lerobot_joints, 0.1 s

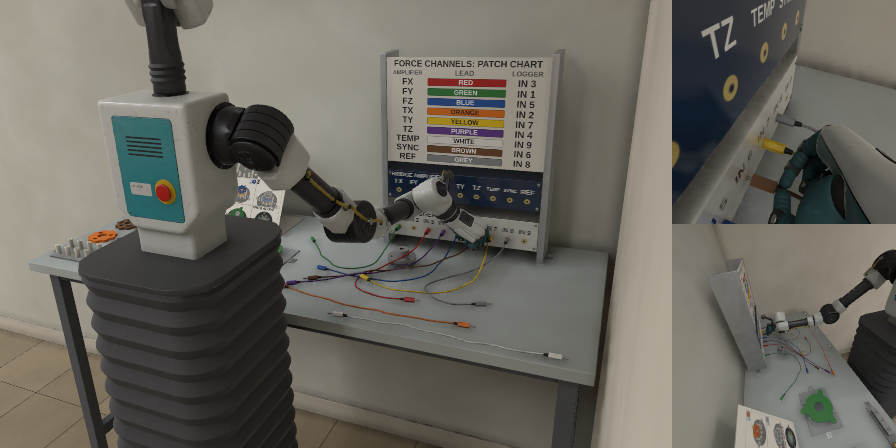R joints 38 13 47 -24 -58 103, 632 -447 52, 48 8 -87, 1 -100 -8, 0, tips 18 37 107, 19 53 108, 7 44 67, -10 42 59, -22 40 54. Torso joints 439. Base. Camera -924 -781 736, 84 41 -36, 42 -91 -5
{"j1.pos": 37.8, "j2.pos": 12.7, "j3.pos": 47.0, "j4.pos": -24.0, "j5.pos": -58.1, "j6.pos": 102.8, "grip.pos": 0, "thumb_x.pos": 17.8, "thumb_y.pos": 36.5, "thumb_z.pos": 106.7, "index_x.pos": 18.9, "index_y.pos": 53.1, "index_z.pos": 108.1, "middle_x.pos": 6.5, "middle_y.pos": 44.3, "middle_z.pos": 67.2, "ring_x.pos": -9.9, "ring_y.pos": 41.8, "ring_z.pos": 59.3, "little_x.pos": -21.7, "little_y.pos": 40.2, "little_z.pos": 53.9, "t1.pos": 439.2, "forward.pos": 0.0, "left.pos": 0.0, "turn_left.pos": 0.0}

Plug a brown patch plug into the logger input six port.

{"j1.pos": 39.9, "j2.pos": 12.1, "j3.pos": 43.7, "j4.pos": -25.1, "j5.pos": -57.1, "j6.pos": 103.4, "grip.pos": 0, "thumb_x.pos": 18.2, "thumb_y.pos": 39.9, "thumb_z.pos": 105.3, "index_x.pos": 19.9, "index_y.pos": 49.1, "index_z.pos": 106.2, "middle_x.pos": 6.5, "middle_y.pos": 44.4, "middle_z.pos": 67.5, "ring_x.pos": -10.0, "ring_y.pos": 42.1, "ring_z.pos": 58.8, "little_x.pos": -21.0, "little_y.pos": 40.6, "little_z.pos": 53.7, "t1.pos": 439.2, "forward.pos": -0.1, "left.pos": 0.0, "turn_left.pos": 0.0}
